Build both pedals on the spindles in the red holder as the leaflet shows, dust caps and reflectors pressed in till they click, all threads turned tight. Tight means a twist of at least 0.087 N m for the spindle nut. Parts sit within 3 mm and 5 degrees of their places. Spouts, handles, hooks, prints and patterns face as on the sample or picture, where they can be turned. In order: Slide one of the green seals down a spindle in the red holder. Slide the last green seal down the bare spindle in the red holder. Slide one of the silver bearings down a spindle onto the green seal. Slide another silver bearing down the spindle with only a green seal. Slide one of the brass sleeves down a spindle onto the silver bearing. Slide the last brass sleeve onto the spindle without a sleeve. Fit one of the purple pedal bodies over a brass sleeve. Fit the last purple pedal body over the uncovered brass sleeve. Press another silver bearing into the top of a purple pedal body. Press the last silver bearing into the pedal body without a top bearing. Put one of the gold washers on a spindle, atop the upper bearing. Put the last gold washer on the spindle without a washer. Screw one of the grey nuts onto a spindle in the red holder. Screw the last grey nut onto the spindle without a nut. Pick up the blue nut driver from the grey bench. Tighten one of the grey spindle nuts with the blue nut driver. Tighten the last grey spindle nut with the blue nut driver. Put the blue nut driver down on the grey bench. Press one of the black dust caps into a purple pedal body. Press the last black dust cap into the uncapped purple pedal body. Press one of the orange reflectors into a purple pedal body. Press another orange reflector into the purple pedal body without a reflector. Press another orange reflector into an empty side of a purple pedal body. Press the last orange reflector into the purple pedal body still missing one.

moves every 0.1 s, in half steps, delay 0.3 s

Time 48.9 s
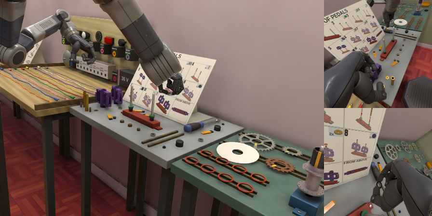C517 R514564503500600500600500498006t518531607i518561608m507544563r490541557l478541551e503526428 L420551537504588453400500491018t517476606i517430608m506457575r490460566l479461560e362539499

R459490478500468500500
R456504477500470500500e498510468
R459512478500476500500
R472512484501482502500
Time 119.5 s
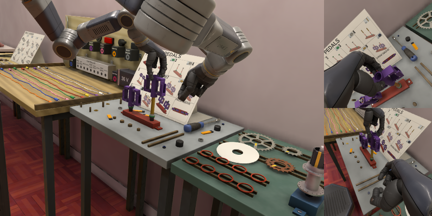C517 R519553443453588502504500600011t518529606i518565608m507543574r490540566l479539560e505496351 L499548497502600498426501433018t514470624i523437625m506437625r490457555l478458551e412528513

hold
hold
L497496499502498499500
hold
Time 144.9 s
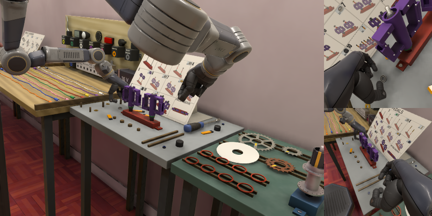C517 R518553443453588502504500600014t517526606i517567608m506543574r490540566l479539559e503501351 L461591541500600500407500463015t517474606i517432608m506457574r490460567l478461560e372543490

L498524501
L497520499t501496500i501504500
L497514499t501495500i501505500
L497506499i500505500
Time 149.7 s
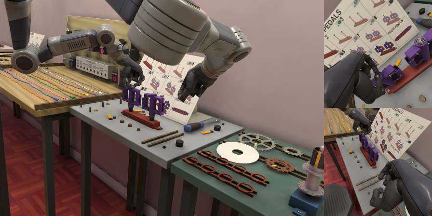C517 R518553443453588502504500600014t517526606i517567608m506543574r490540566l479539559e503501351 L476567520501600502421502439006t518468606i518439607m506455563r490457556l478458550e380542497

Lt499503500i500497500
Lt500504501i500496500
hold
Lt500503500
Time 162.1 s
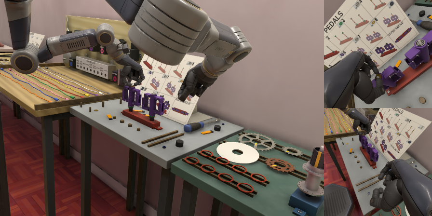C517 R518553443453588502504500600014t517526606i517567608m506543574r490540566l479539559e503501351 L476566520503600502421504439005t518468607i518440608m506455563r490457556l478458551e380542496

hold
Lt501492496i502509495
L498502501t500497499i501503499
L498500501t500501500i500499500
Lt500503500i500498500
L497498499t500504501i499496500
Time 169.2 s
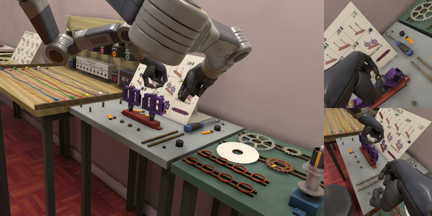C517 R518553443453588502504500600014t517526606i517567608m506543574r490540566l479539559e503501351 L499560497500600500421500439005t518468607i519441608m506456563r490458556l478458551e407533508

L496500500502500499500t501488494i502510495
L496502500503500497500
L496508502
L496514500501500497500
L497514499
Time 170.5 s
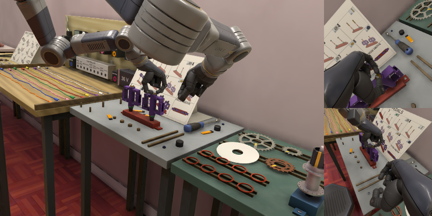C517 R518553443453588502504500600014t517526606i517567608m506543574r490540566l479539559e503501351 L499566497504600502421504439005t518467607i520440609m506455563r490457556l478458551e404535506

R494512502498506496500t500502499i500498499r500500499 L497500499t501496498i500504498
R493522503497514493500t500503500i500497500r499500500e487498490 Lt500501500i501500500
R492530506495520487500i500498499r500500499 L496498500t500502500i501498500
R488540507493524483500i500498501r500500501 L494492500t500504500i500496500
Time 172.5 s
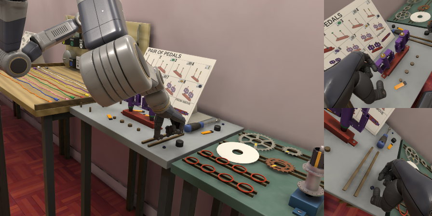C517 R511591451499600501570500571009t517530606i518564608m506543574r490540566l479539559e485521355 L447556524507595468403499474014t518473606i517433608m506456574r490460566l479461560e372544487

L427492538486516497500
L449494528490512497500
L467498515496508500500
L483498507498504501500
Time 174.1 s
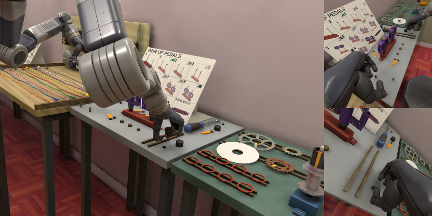C517 R511591451500600500571500570009t517530606i518564608m506543574r490540566l479539559e484521356 L421553538503588453400500494014t518473606i517433608m506456574r490460566l479461560e363539500

R500516500499524498500e490518517
R500520500500518500500e493516516
R499522498500510500500e502508510
R499520498t500504500i500496500e511502506
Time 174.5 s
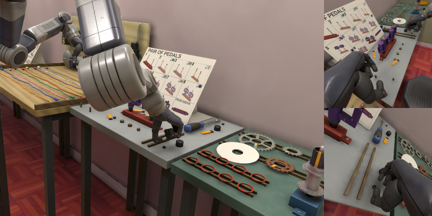C517 R511594450500600500582500557009t517530606i518564608m506543574r490540566l479539559e483525359 L421553538503588453400500494014t518473606i517433608m506456574r490460566l479461560e363539500

R499516498t500505500e515498505
R499510498i500495500e514496503
Ri500496500e510496503
Ri500496501
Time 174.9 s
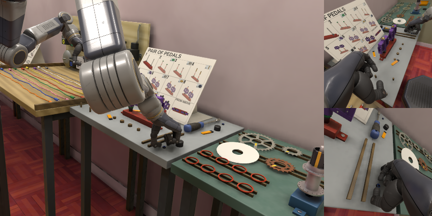C517 R512599450500600500586500552007t517531606i518563608m506543574r490540566l479539559e484526360 L421553538503588453400500494014t518473606i517433608m506456574r490460566l479461560e363539500

Rt500501500i500496501
Rt500502500i500496501
Rt500503500i500495500
hold
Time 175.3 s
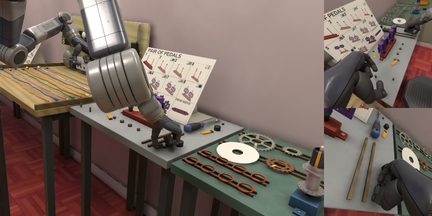C517 R512599451501600500586499552002t517535606i518559607m506543574r490540566l479539559e486525361 L421553538503588453400500494014t518473606i517433608m506456574r490460566l479461560e363539500

Rt500500499i500499499
R497504497t501502498i501497498m500500498r500501498l500500499e507498501
R497500497t501503498i501496498m500500497r500500497l500500497e515494500
R497490499t501504498m500500497e522488500
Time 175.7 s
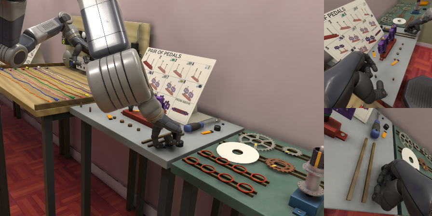C517 R512599451501600500586499552000t517536607i518557608m506543574r490540566l479539559e486525361 L421553538503588453400500494014t518473606i517433608m506456574r490460566l479461560e363539500

R497476503500496500500m500500497r500500497e530484499
R496460510500490500500i500496498m500500497r500500497l501501498e541476500
R491444521503484501500m500500497l501501498e542474502
R491428530503480501500m500500497r500500497l501501498
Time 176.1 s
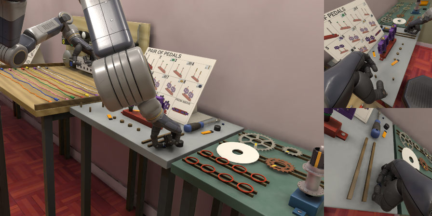C517 R512597451500600500585500552000t518535606i519556608m506544571r490540563l479539557e490523361 L421553538503588453400500494014t518473606i517433608m506456574r490460566l479461560e363539500

R488418535502476499500m500500497l500500498
R487412538502472499500m500500497r500501497l500500498
R487412538503470501500
R487420542503472501500m500501497r500501498l500501498
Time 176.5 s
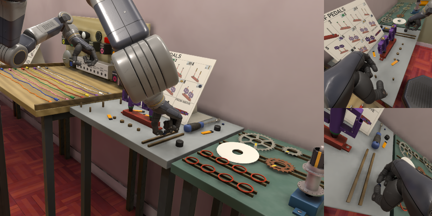C517 R510584456500600501578499563000t518535606i519556608m506544567r490540560l479540554e499517362 L421553538503588453400500494014t518473606i517433608m506456574r490460566l479461560e363539500

R484432550502472499500
R480450562502472499500
R478468574503472501500r500501499l500501499e548492571
R476486583503472501500e544496581
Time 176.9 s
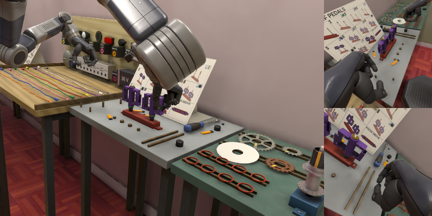C517 R507566465499600502563498578000t518535606i519556608m506544564r490541557l478541552e510511367 L421553538503588453400500494014t518473606i517433608m506456574r490460566l479461560e363539500

R474496589504472498500e533500586
R475498582504476498500i501495498r499502499e525500578
R478498567503480501500
R485500547503484501500
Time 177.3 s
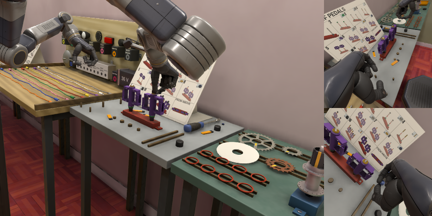C517 R503560483499600503544498590000t518535606i519556608m506545563r490542556l478542551e520510385 L421553538503588453400500494014t518473606i517433608m506456574r490460566l479461560e363539500

R490500528502490499500
R494498511
R498498501
hold
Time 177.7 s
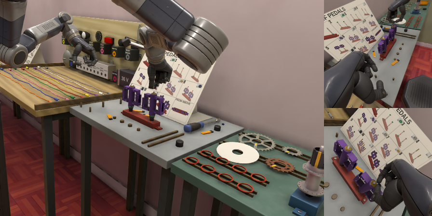C517 R499560496498600504531497595000t518535606i519556608m506545563r489543556l478542551e523510396 L421553538503588453400500494014t518473606i517433608m506456574r490460566l479461560e363539500

hold
hold
hold
R499502498
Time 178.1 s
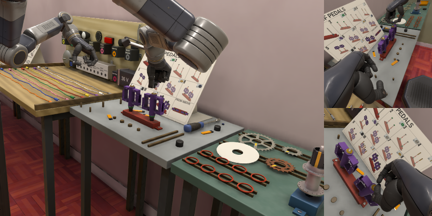C517 R498560497498600504530496595000t518535606i519556608m506545563r489543556l478542551e523510397 L421553538503588453400500494014t518473606i517433608m506456574r490460566l479461560e363539500

R499504498503500501500
R500506500
R500508500
R499512498
R499514498
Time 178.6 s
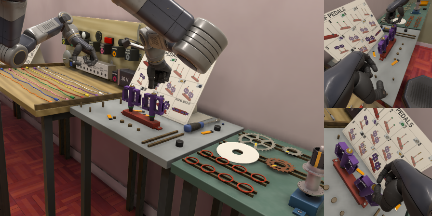C517 R498561497498600505530495595000t518535606i519556608m506545563r489543556l478542551e522510396 L421553538503588453400500494014t518473606i517433608m506456574r490460566l479461560e363539500

R499512498
R499506498
R499502498
hold
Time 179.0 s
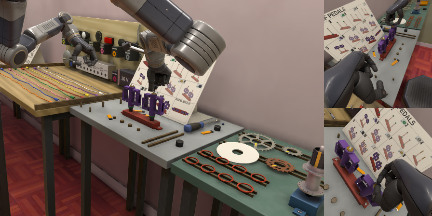C517 R498564498498600505530496595000t518535606i519556608m506545563r489543556l478542551e521512396 L421553538503588453400500494014t518473606i517433608m506456574r490460566l479461560e363539500

hold
R499498498495500498500t500506498i501494496
R497496499490504496500t500507497i501493495
R499496498492524497500e496510532
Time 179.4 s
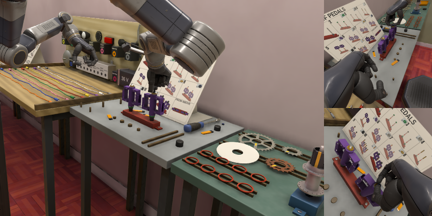C517 R498564498498600505530495595000t518535606i519556608m506545563r489543556l478542551e521512396 L421553538503588453400500494014t518473606i517433608m506456574r490460566l479461560e363539500

R499498498497546499500i502492495
R502498499500570500500
R502498499500586500500e453552565
R502498499500592500500
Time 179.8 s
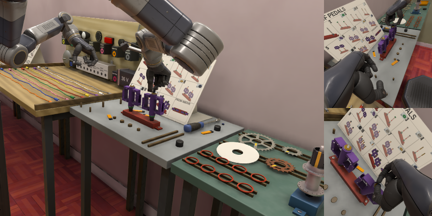C517 R498564498500600500547500588000t517535607i519556608m506545563r489543556l478542551e519515402 L421553538503588453400500494014t518473606i517433608m506456574r490460566l479461560e363539500

R502498499499592498500e452532582
R501498497499592498500
R501498497500588500500e456512578
R500498496500566500500
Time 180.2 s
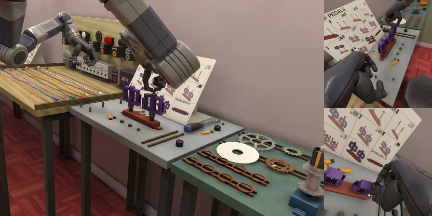C517 R499564498500600500592500540000t516535607i520555608m506545563r489543556l478542551e509525417 L421553538503588453400500494014t518473606i517433608m506456574r490460566l479461560e363539500

R498498496500540500500
R498498496500528500500t502508496i500493496e494494526
R496498500502526499500e531456539
R498498496500526500500e556426546
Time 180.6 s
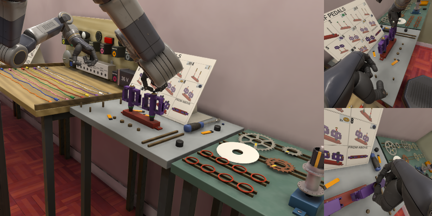C517 R499564498500600500600500491000t516535607i520555608m506545563r489543556l478542551e502527429 L421553538503588453400500494014t518473606i517433608m506456574r490460566l479461560e363539500

R500500494500526500500e542434539
R500500494498534501500e526440541
R500500494499560503500e517428558
R500500494501578502500e507428560
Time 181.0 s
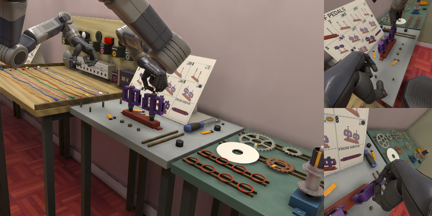C517 R499564498501600500596500471000t517536607i518556608m506545563r489543556l478542551e509516437 L421553538503588453400500494014t518473606i517433608m506456574r490460566l479461560e363539499

R498500494500572500500e497450546
R498498494500554500500t501505498i501495497e494472528
R498498496501528502500t500501499i500499499
R496496495t500499500i500501500
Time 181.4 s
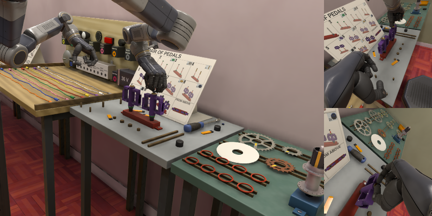C517 R500564497500600500570500429000t517536607i518556608m506545563r489543556l478542551e511502448 L421553538503588453400500494014t518473606i517433608m506456574r490460566l479461560e363539499

R493496494t500497500i500503500e502494504
R493498494500492500500t500495500i500504500e503490503
R496500495500470500500t500496500i499505500m500500501r500499501l500500501e509488496
R501500497502444499500t500498500m500499505r500498504l500498504
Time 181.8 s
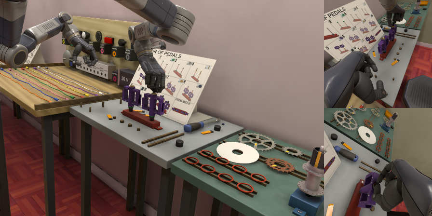C517 R499564497500600500561500421001t517535606i518557608m506545563r489543556l478542551e511500449 L421553538503588453400500494014t518473606i517433608m506456574r490460566l479461560e363539499

R503500497502420499500m500500506r500499503l500499503
R503500497500406500500m500500506r500498506l501499504e538466471
R503498497500402500500m500500506r500500504
R503498497500400500500r500500504l501498504e545450458
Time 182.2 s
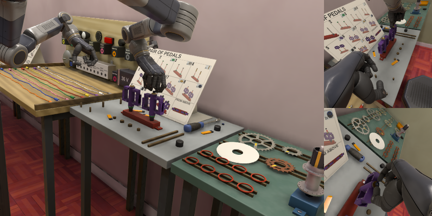C517 R498564497500600500587500450007t517531606i518562608m506544567r490542559l478541554e515497447 L421553538503588453400500494014t518473606i517433608m506456574r490460566l479461560e363539499

R501500497500400500500m500499503r500501503
R502500499500400500500i500500499m500500502r500500502l501499503e542444444
R502498499500400500500r500500502e540438438
R502498499500400500500r500499501e534438434
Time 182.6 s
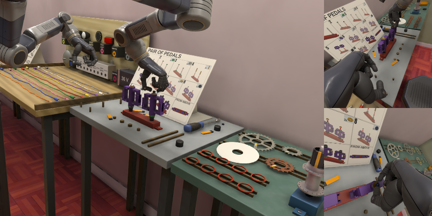C517 R499564497500600500597500524007t517531607i518563608m506543573r490541564l478539558e524487438 L421553538503588453400500494014t518473606i517433608m506456574r490460566l479461560e363539499

R500498500500400500500r500499501l500500501e524434443
R500498500501400502500e514428455
R499498503501400502500e504416479
R502498504503400501500
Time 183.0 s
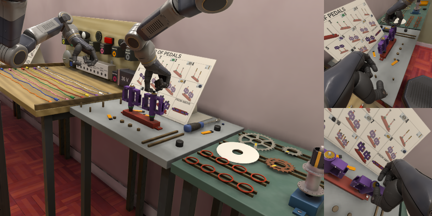C517 R499564497501600499554500584007t517531606i518563608m506544574r490541566l479539559e531473425 L421553538503588453400500494014t518473606i517433608m506456574r490460566l479461560e363539500

R500498504503400501500
R500496506503408501500e460428570
R499494507501426502500e471466551
R499496503499442503500e488498524
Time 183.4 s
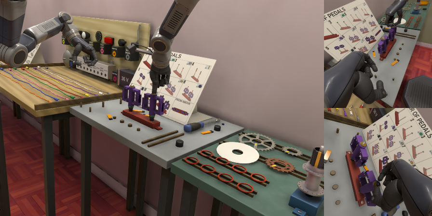C517 R499565496501600500480500598007t517531607i518563608m506544574r490540566l479539560e529455427 L421553538503588453400500494014t518473606i517433608m506456574r490460566l479461560e364538499

R499498498498448501500e500516511
R497498499500442500500e505528507
R496498500501422502500e507548508
R496500500501406502500e508576514
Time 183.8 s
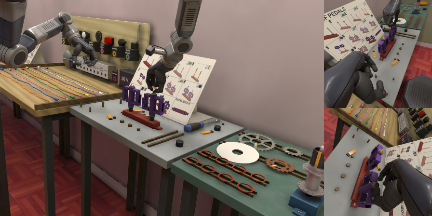C517 R499564497500600500436500577007t517531607i518563608m506544574r490540566l479539560e526451433 L421553538503588453400500494014t518473606i517433608m506456574r490460566l479461560e363539500

R497500499500400500500e501584519
R498500496499406498500t500505500i500495500e490576534
R498500494499422498500
R496500495498444501500
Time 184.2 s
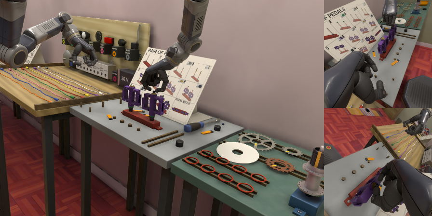C517 R498564498500600501402499521007t517531607i518563608m506544574r490540566l479539560e527465436 L421553538503588453400500494014t518473606i517433608m506456574r490460566l479461560e363539500

R497498497498472501500i501495500
Rt500496500i501495500
Ri501495500
Rt500499499i500499499
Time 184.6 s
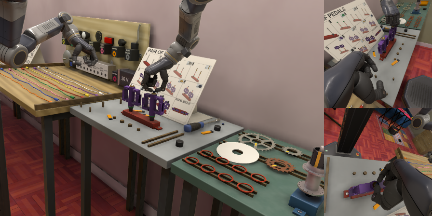C517 R498564498500600500402500478000t517535607i518558608m506544574r490540566l479539560e523472443 L421553538503588453400500494014t518473606i517433608m506456574r490460566l479461560e363539499

Rt500504498i500498498m500500499r500500499l500500499
Rt501506498i501496497m500500497r500500497l501500497
Rt501506498i501495497
R501498497502502499500t501506498i501494497m500500497r500500497
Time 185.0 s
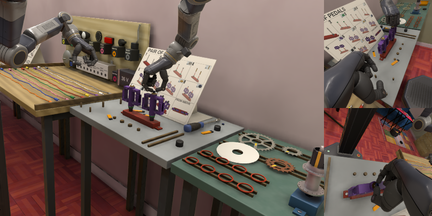C517 R498564497500600500402500478001t517534606i519555608m506544574r490540566l478539560e523471444 L421553538503588453400500494014t518473606i517433608m506456574r490460566l479461560e363539499

R501500497502520499500t501507497i501493496m500500497r500500497l500500498
R501500497500546500500i501492496m500500497l500501498
R502500499500572500500t501508496i502491495r500501498
R502500499500590500500t501509496
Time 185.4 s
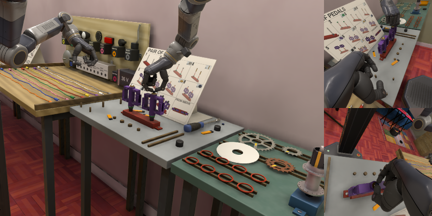C517 R498564498500600500401500484000t518535606i519556608m506544570r490540562l479539556e524471442 L421553538503588453400500494014t518473606i517433608m506456574r490460566l479461560e363539500

R503500497500598500500
R502500495500600500500t501510495i501490494
R500500496502602499500
R498500494503600501500t501512494i499489493
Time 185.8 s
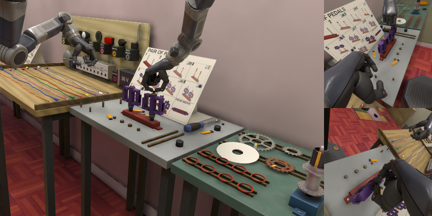C517 R499564498500600500411501546000t518535606i521555608m506544568r490541560l479540555e530466429 L421553538503588453400500494014t518473606i517433608m506456574r490460566l479461560e363539500

R498500494501586502500
R498500496500570500500t503513493i496489493m500500499r500501499l500501499
R499500498502562499500t504514492i501487491e473464546
R502500499502568499500e479484539
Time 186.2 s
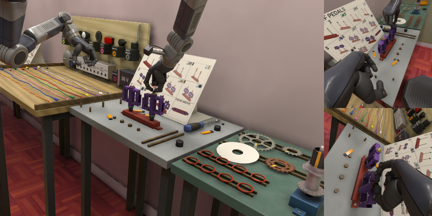C517 R499564497499600500463500593000t516535606i521555608m506544568r490541560l479540555e529454427 L421553538503588453400500494014t518473606i517433608m506456574r490460566l479461560e363539500

R502500499500582500500t505515491i502486491m500500499r500500499e489510531
R501500497499594498500e507546512
R500502496497600499500t503517490i503485490l501500499e513574510
R498502494498600501500
